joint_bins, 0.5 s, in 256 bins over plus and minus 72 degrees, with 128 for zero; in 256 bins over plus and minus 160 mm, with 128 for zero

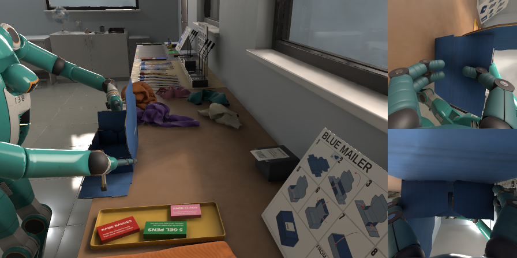R joints 42 55 -59 86 -50 46 -7, 418 -112 31, 0 86 -51, -100 -5 -8, 126, tips 0 -95 131, 12 81 141, -12 83 140. L joints 29 60 -39 96 -58 40 -86, 453 170 85, 27 -85 -46, -2 -49 87, 30, tips 0 26 131, 12 -21 131, -12 -21 131. Torso joints 482. Base. Camera 584 -1135 576, 13 92 -38, 99 -14 0

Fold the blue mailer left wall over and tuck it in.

128 128 128 128 128 128 128 255 128 128 128 128 128 128 128 127 128 146 128 103 136 102 108 158 110 128 133 127 128 127 128 128 126 128 128 128 128 128
